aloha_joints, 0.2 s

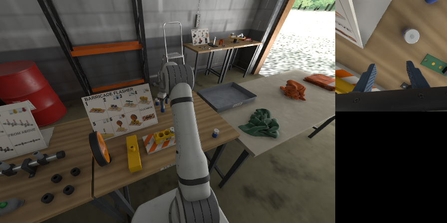R joints 13 43 76 0 61 -54, 686 -139 983, -1 0 -100, 67 -75 -1, 57. Torso joints 519. Base. Camera 1 118 1559, 69 -29 -66, -38 -92 0
[0.218, 0.756, 1.325, -0.001, 1.070, -0.948, 0.52, 0.519, 0.000, 0.000, 0.000]

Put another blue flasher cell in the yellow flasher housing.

[0.210, 0.896, 1.083, -0.004, 1.163, -0.999, 0.52, 0.519, 0.000, 0.000, 0.000]
